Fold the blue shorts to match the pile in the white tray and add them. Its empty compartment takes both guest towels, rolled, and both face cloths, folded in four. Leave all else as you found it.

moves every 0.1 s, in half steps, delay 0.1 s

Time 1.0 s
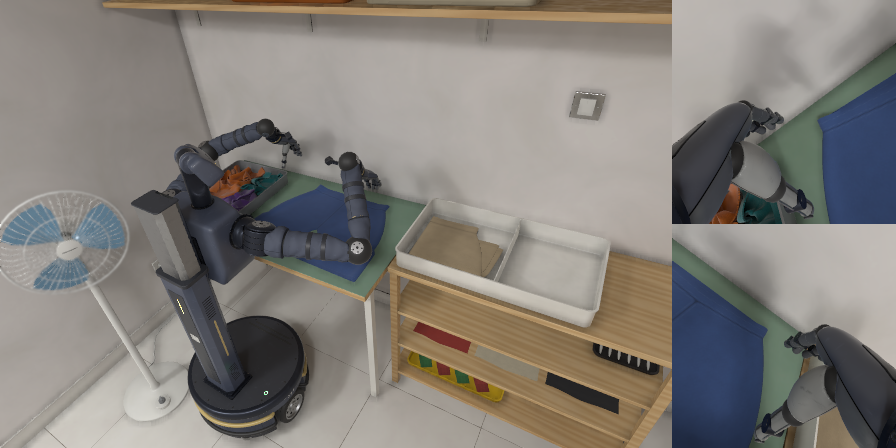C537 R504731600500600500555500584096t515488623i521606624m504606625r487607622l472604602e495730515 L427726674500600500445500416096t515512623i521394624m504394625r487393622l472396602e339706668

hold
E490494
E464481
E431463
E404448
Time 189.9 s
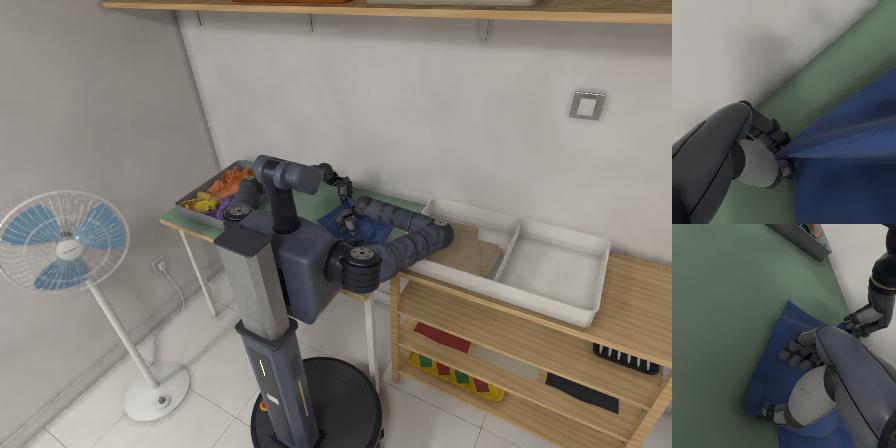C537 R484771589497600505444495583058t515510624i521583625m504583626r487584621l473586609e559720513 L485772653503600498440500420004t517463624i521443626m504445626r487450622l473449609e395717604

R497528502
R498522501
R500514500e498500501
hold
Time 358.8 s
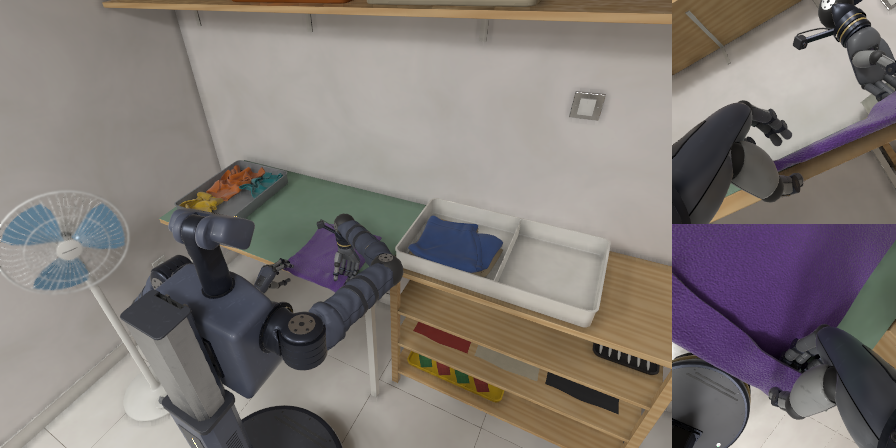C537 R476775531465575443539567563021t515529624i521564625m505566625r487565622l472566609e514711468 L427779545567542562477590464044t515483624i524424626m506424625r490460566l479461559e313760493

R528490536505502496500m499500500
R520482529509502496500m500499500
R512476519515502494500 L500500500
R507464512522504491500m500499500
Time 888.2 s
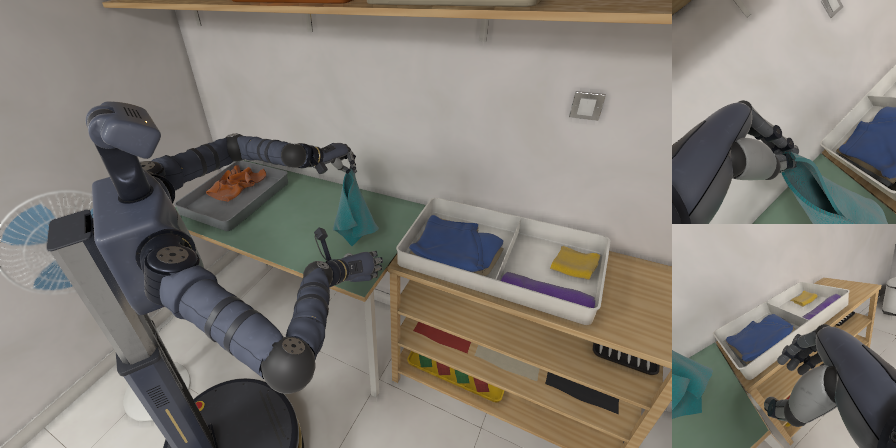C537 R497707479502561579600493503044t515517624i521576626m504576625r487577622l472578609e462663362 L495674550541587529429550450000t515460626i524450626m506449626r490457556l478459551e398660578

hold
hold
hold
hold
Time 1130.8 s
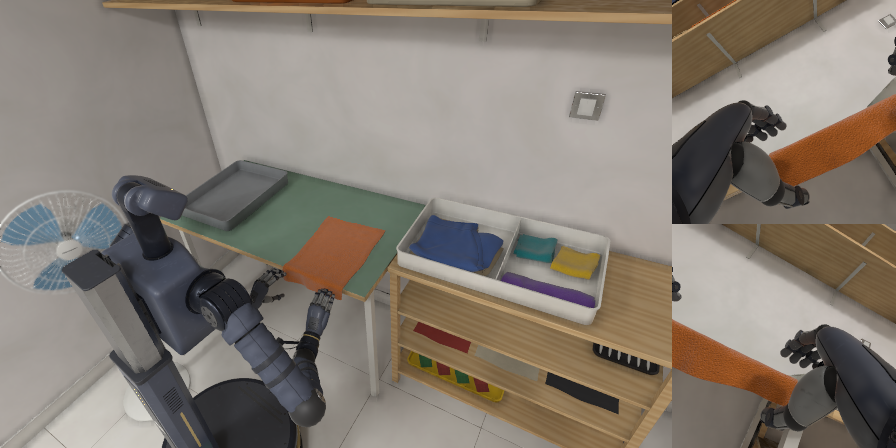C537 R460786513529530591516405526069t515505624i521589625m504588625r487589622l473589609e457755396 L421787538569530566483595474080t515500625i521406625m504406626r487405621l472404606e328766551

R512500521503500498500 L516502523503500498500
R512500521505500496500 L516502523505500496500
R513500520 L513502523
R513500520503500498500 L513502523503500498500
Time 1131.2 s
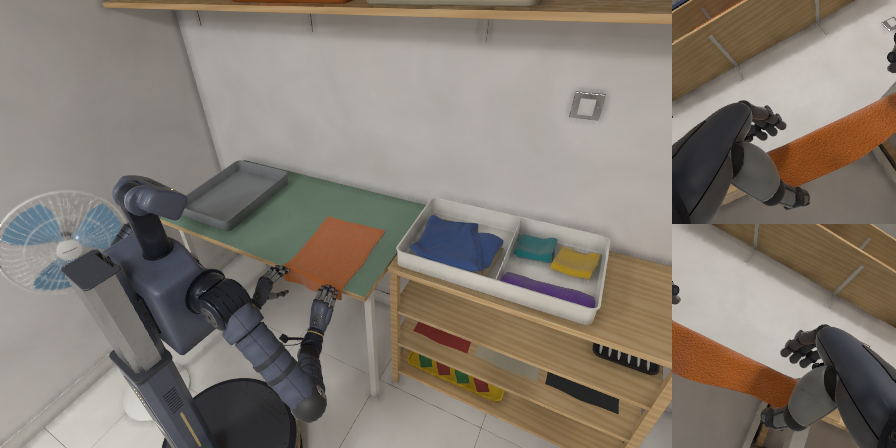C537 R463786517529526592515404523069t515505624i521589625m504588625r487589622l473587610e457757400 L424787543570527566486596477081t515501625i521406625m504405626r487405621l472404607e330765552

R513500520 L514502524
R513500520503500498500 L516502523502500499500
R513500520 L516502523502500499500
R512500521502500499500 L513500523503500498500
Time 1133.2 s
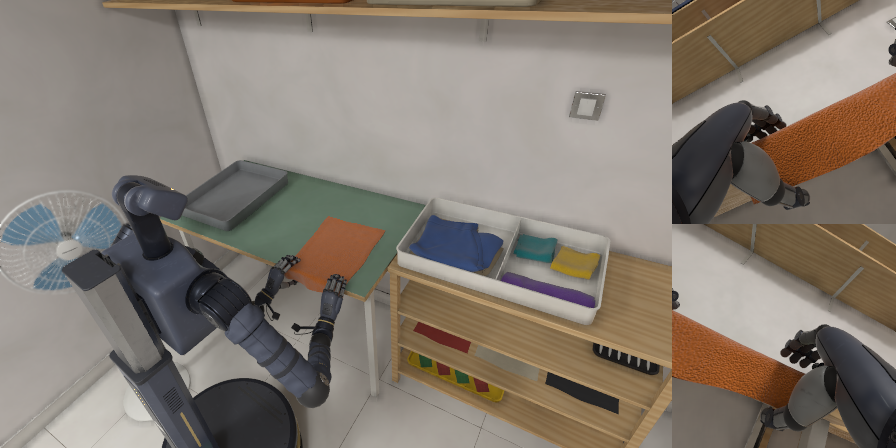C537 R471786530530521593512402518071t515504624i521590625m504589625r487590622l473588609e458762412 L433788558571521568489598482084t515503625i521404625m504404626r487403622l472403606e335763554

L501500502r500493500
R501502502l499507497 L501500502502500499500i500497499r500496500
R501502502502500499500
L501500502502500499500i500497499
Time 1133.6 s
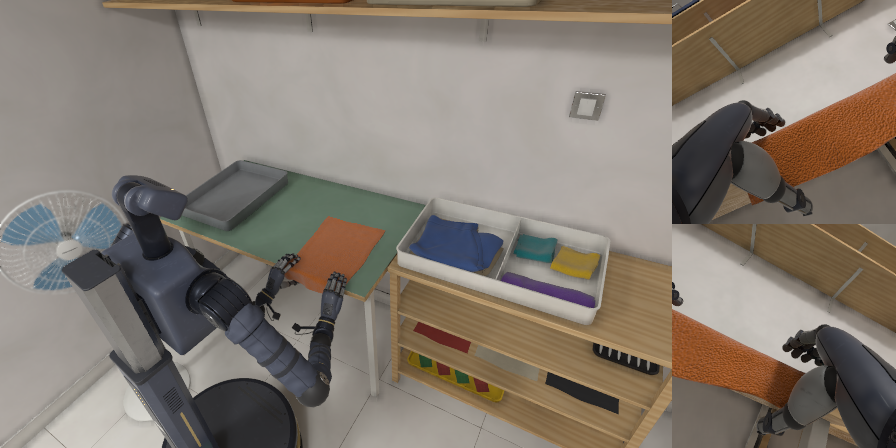C537 R471786530530519593511402517089t515495624i521599625m504598625r487599622l472598606e458762413 L433788558571519568490598483096t515510624i521398625m503397626r487396622l472397603e335763554

R500500503
R500500503500500497500 L501500502502500499500
R501500502
hold
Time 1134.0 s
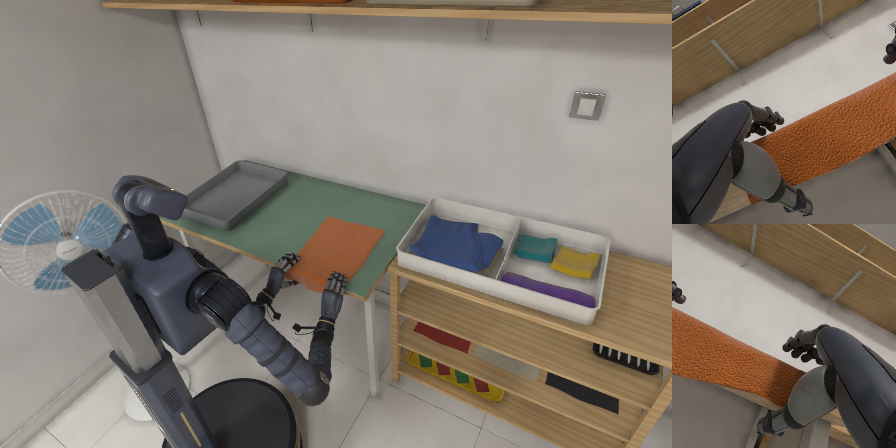C537 R471786531530519594509402516089t515495624i521599625m504598625r487599622l472599605e458762413 L433788558571518568490598484096t515510624i521396625m503397626r487396622l472397603e336763554

hold
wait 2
R499500498500500503500t500509500i500491500m500491500r500493500l500496502 L499496498t500489501i500511501m501508500r500509500l500504502
R498500497t500512500i500488500m500488500r500489500l500493503 L498492497498500501500t500486501i500515501m501511500r500512500l500507504
R496498495t500512500i500488500m500488500r500489500l500492503 L496490495t500487500m500511500r500512500
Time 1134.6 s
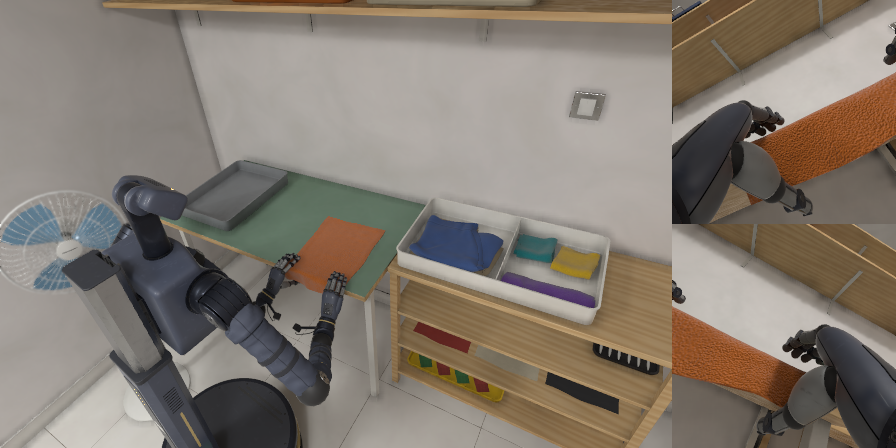C537 R471786531530519594511402517079t515499625i521593626m504593625r487595622l472597606e458762413 L433787558571518568490598484087t515504625i521403626m504401626r487401622l472399604e335763554

Rt500511500i500488500m500488500r500489500l500490502 L498492497t500490500i500510500m500511500r500512500l500505503e500492510
R498498497498500501500t500511500i500488500m500489500r500489500l500487501 L496494495498500501500t500489500i500511500m500512500r500512500l501508503e501494507
R499498496t500503500i500499500m500499500r500493500l500492500 L497496492t500494500m500511500r500506500l501511503
R499496496t501516498i500493499m500497499r500493500l500493500 L494500489t500496500i500504500m500505500r500505500l500511501
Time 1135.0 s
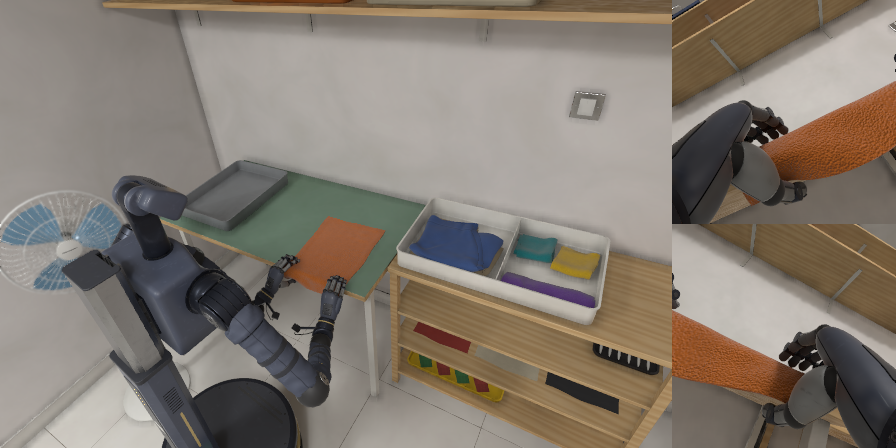C537 R471785530530520593511402517053t515512625i521580625m504580625r487582622l472584609e458762412 L433786557571520568489598483061t515491625i521416626m504414626r487415622l472408608e335762555

R498496497t500503500i500498500m500497500r500497500l500498500 L493502488t500497500i500501500m500503500l499502500
R496498495498500501500t500502500l500498500 L491504489t500495499i500504499m500502499r500508500l499505498
R495500494t501510499i500493500m500496500r500494500l500495500 L491504489498500501500t500499500i500501500m500501500r500501500l500498499
R495500494t500499500i500499500m500499500r500499500l500499500 L493502488t500495500i500504500m500503500r500506500l500507499
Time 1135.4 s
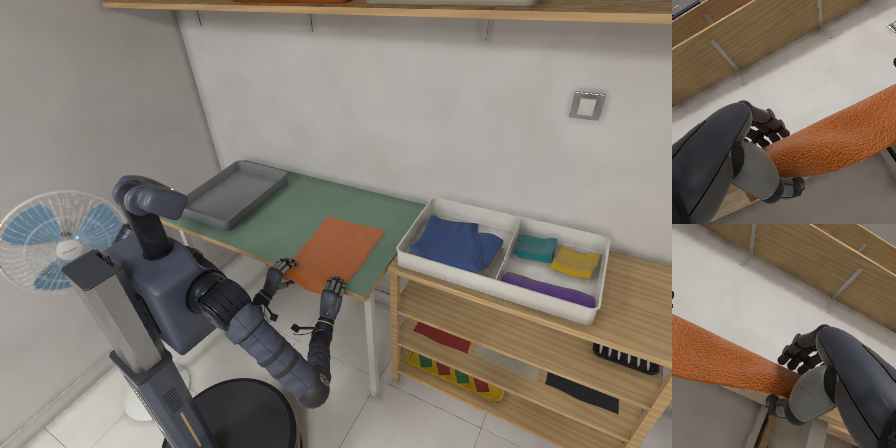C537 R470785529530521593512402518042t515519624i521576625m504576625r487577622l472578609e458761410 L431786555571520568489598482048t515485624i521422625m504421625r487422622l472419609e334763554

R495500494i500501500l500501500 L493502488t500501500i500498500m499500500r500498500l500499500
R494498492t499494500 L493502488m500499500
R494500492498500501500t500497500 L493500488498500501500m500499500r500496500
R497500492 L491498489
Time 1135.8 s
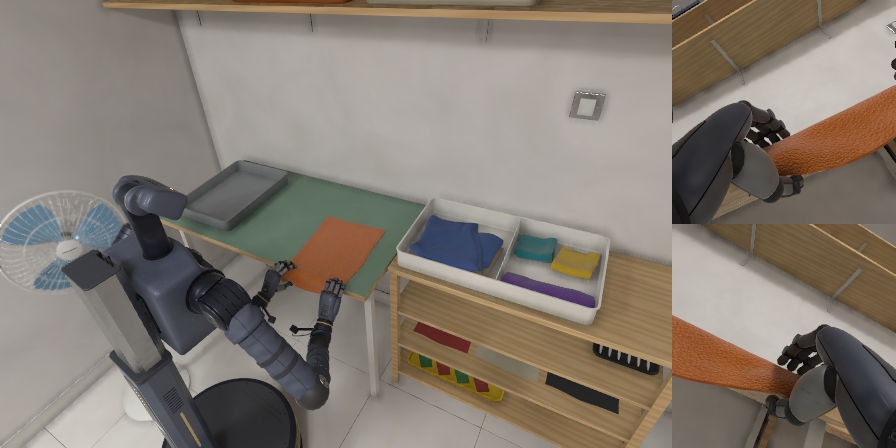C537 R469785527530521593512402518041t515519624i521575625m504575625r487575622l472578609e458761409 L430787552571521568489598482048t515484624i521422625m504421625r487421622l472419609e333763554

R497498492 L491498489r500499500
R495496494 L494498489
R496494495498500501500 L494496489498500501500
R496492495 L494494489
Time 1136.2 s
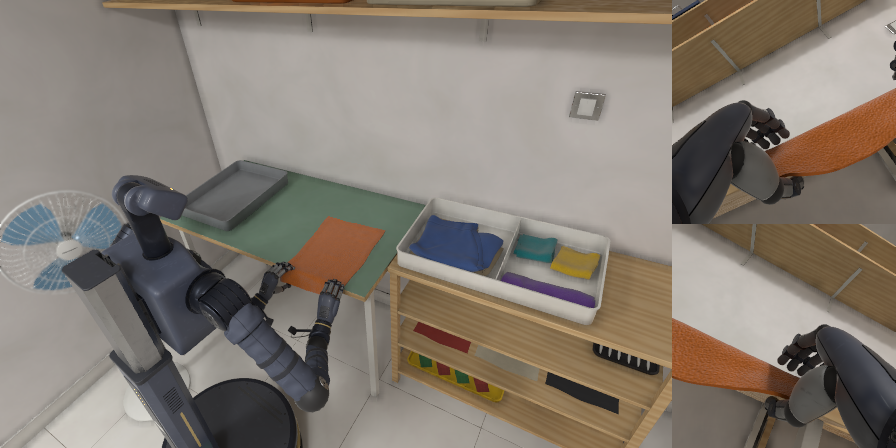C537 R468785526530521593512403519043t515518624i521575625m504575625r487576622l472578609e458760408 L428786550570522567488597481049t515485624i521421625m504421625r487420622l472418609e332764553

R498492494 L494492492
R498492494 L495490494
R498492497498500501500 L495488494
R498492497 L497488492498500501500
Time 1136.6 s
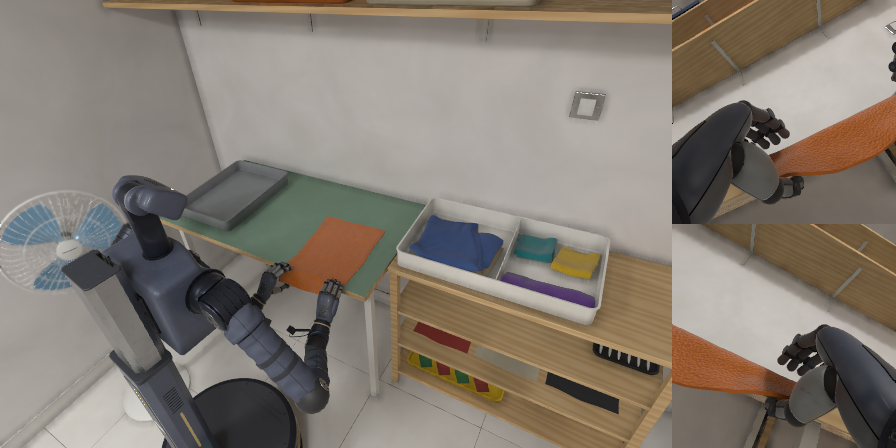C537 R468783525530523593513403520043t515518624i521575625m504575625r487576622l472578609e458759406 L427785548570523567487597480050t515485624i521421625m504421625r487420622l472418609e331764554

R498492497 L497488492
R498494497
R499498498
hold
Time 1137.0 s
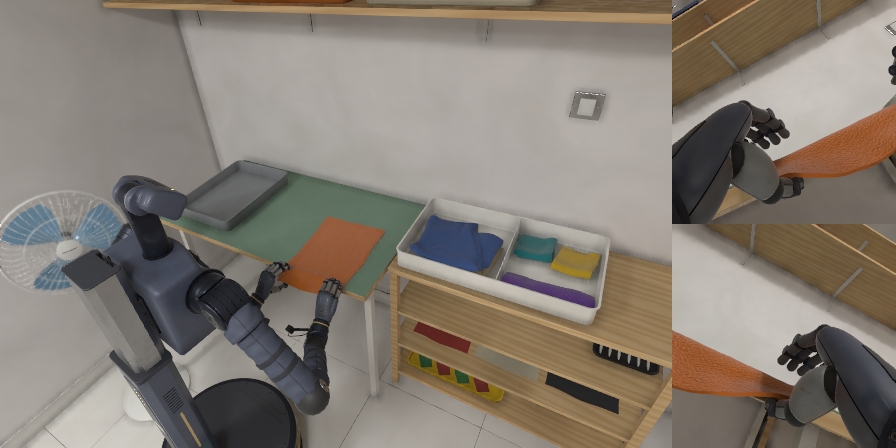C537 R467781524529523593513403520043t515518624i521575625m504575625r487576622l472578609e459758405 L426783547570524567487597480050t515485624i521421625m504421625r487420622l472418609e330764554

hold
hold
R500500500497500500500t500504500i500496500m500496500r500495500l500495500 L499498498497500500500t500496500i500504500m500504500r500504500l500504500
R499498498t500505500i500495500r500494500 Lt500495500i500505500m500505500r500505500l500505500
R499498498497500502500i500495500m500495500r500494500l500495500 L499498498497500502500t500495500i500505500m500505500r500505500
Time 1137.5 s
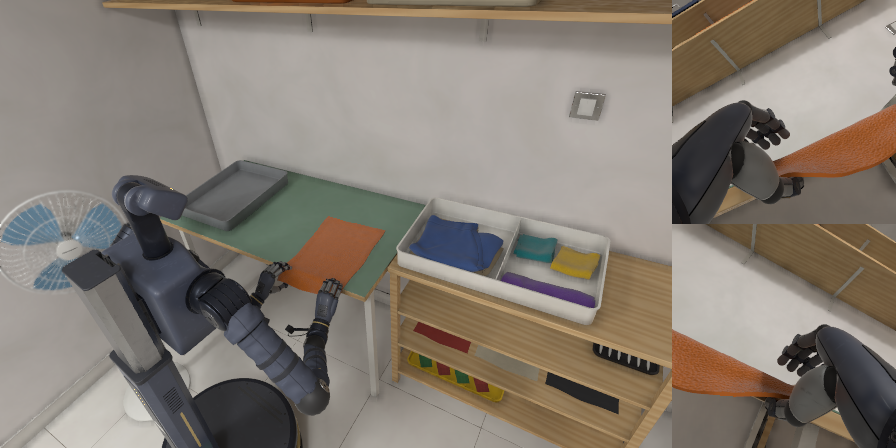C537 R467781524529524592513403521037t515521624i521572625m504572625r487572622l472574609e459758404 L426782546570524567487597478044t515483624i521424625m504424625r487423622l472422609e330764554

R499500498497500502500t500504500i500495500m500495500r500494500l500495500 Lt500496500i500505500m500505500r500505500l500505500
R499500498497500502500t500503500i500495500r500494500l500495500 L499498498497502502500t500496500i500505500m500505500r500505500l500505500
R499500498497500502500t500503500i500495500m500495500r500494500l500495500 Li500505500m500505500r500506500l500505500
R499498498t500503500i500495500m500495500r500494500l500495500 L498498497496500501500t500496500i500505500m500505500r500506500l500505500
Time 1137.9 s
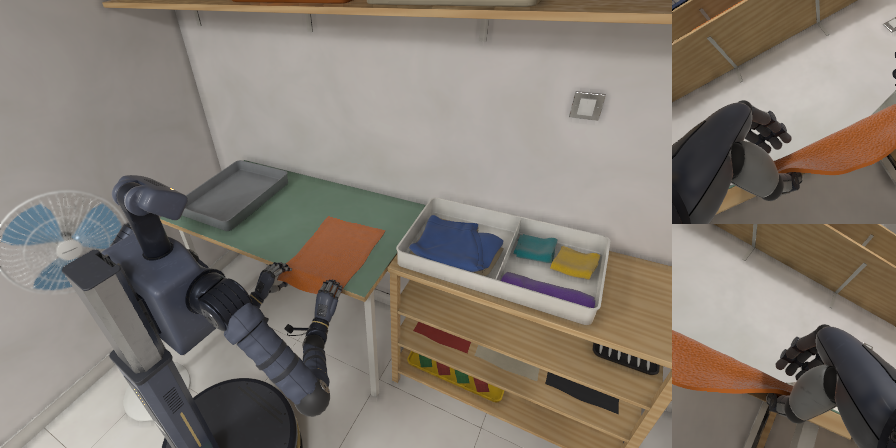C537 R467782524529527592515404523028t515524624i521567625m504568625r487565622l472569609e459758403 L426782546570527566485596477034t515479624i521429625m504429625r487428622l472427609e329764554

R498498497497500500500t500504500i500495500r500494500l500495500 Lt500496500i500505500m500505500r500506500l500505500
R498500497496500501500t500504500i500495500m500495500r500494499l500495500 L498498497497500502500t500496500i500505500m500505500r500506500l500505500
R499500498497500502500t500504500i500495500m500495500r500494499l500495500 L499498498497500502500t500496500i500505500m500505500r500506500l500505500e502496506
R500498500497500502500t500504500i500495500m500495500r500494500l500495500 Lt500496500i500505500m500505500r500506500l500505500
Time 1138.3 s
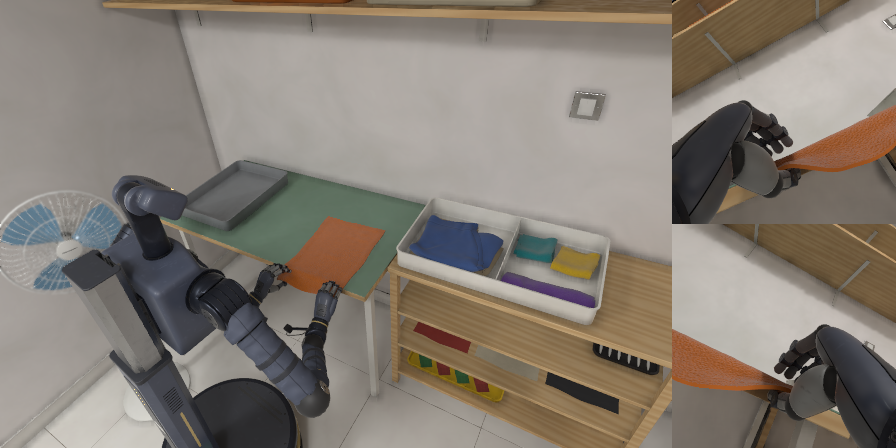C537 R466782523529529591516405526018t515528624i521561626m504562625r487558622l472563609e459757402 L425782545570529565484595474024t515474624i521435625m504436625r487436622l472433609e329763555

R499498498t500504500i500494500m500495500r500495500l500495500 L499498498498500501500t500496500i500505500m500505500r500506500l501506500
R499500498496500501500t500504500i500494500m500495500r500495500l500495500 L498498497497500502500t500495500i500505500m500505500r500506500l501506500
R499500498t500504500i500494500m500495500r500494500l500495500 L499498498496500501500t500495500i500505500m500505500r500506500l500506500
R499498498497500502500t500505500i500494499m500495500r500495500l500495500 L499498498496500501500t500495500i500505500m500505500r500506500l500505500
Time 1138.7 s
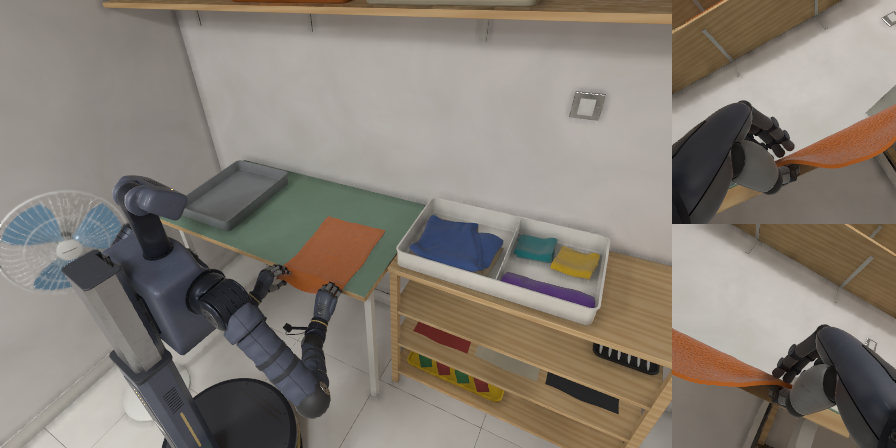C537 R466781523528532590517406528006t516533624i521553626m504555625r487551622l472556609e459756401 L425782545569532565483594472011t515468624i521442625m504443626r487444622l473441609e329763555

R499498498497500502500t499505500i500494499m500495500l500495500 L499498498497500502500t500495500i500505500m500506500r500506500l500505500
R499500498497500502500t499505500i500495499m500495500l500495500 L499498498497500502500t500495500i500506500m500506500r500506500l500506500
R499500498t500506500m500495500 L499498498t500495500i500506500m500506500r501505499l500506500
R499500498498500501500t500507500 L499500498498500501500t500494500i500506499m500506500l500505500
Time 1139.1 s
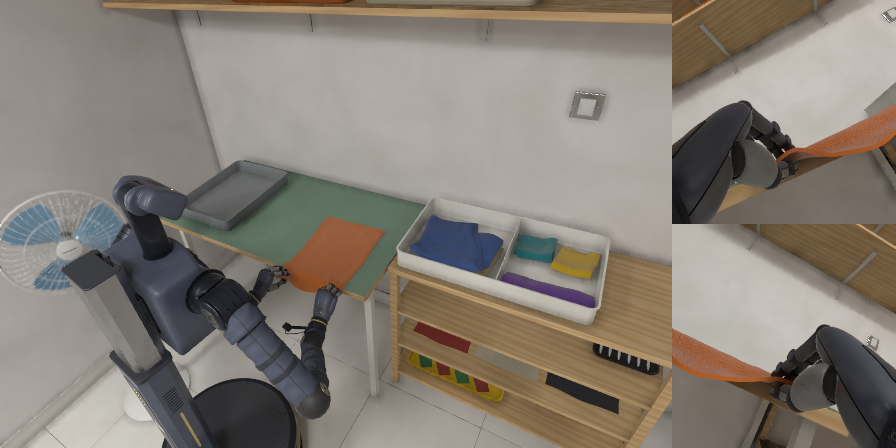C537 R466781523528534590519406530000t515535625i521550626m504550626r487548622l472550609e459756400 L425781545569534564482594470002t515465625i521447626m504448626r487451622l472447610e328763555

Rt501507498i500496499m500498499 Lt500492499i500506498m500505499
Rt501514495i499492497m501495497 Lt500493498m500504498r500501500
Rt502519493i499490496m501493497 Lt500486496i499508497m501505497
Rt502520493i498489496 Lt501481494i498511496m501506497
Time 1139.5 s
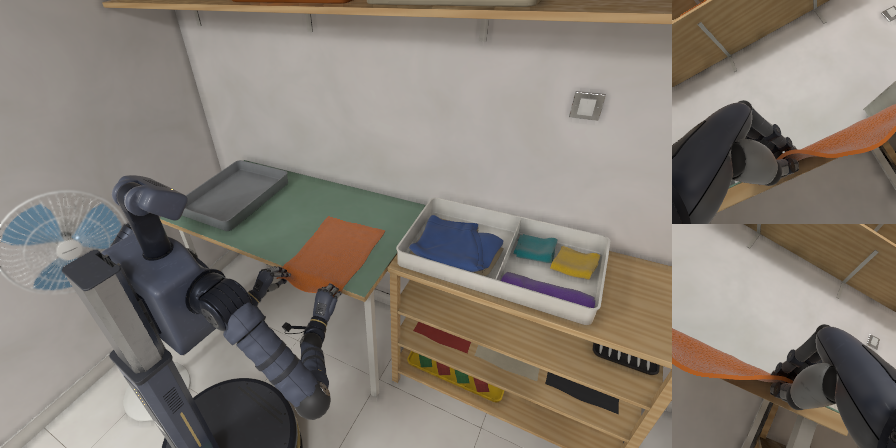C537 R466781522528535590519407530000t515536625i521550625m504549626r487547622l472549609e460755400 L425782545569535564481593469000t516465626i522449626m504451627r488453621l472451609e328763555

Lt501480493i498512496m501507497
Rm501494497
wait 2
R494498492496500501500 L497498492498500501500
R489496483494500502500 L492496486495500504500
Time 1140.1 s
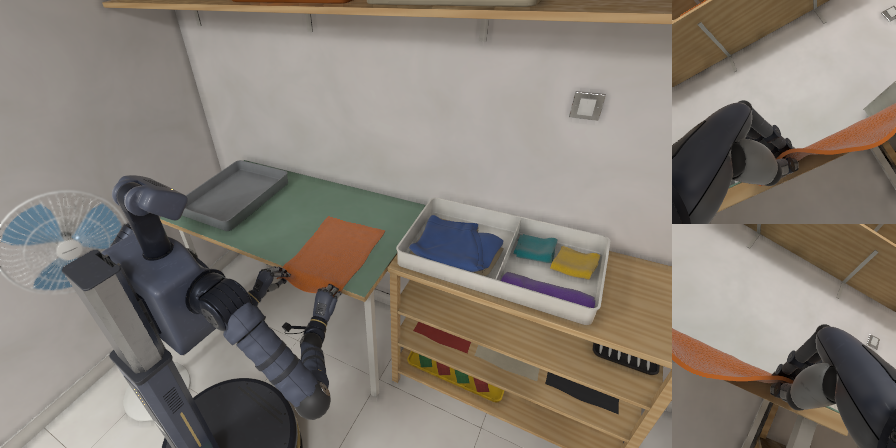C537 R466781522528535590519407530000t515536625i520549625m504548626r487547622l472549609e460755400 L425782545569535564481593469000t516464626i521450626m504451627r488453621l472451609e328763555

R486492476491500505500 L488492481491500507500
R483490472488500507500e495482468 L485490478488500507500
R486490476488500507500 L487488480488498507500
R489490483488502507500 L492488486489498509500
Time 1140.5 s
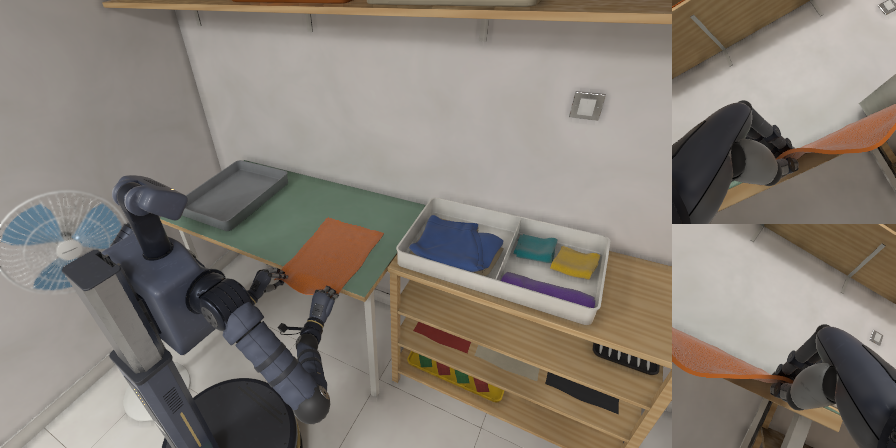C537 R463780517526543586523410538000t515536625i520549625m504548626r487547622l472549609e459751393 L422780540567543561477590463000t516464626i521450626m504451627r488453621l472451609e326764555

R497488492485502510500 L498488494484498512500
R500486500479502512500 L500486500480498513500e501492507
R502482503477502513500 L502484503478498515500
R501480504476502514500 L504482505477498516500
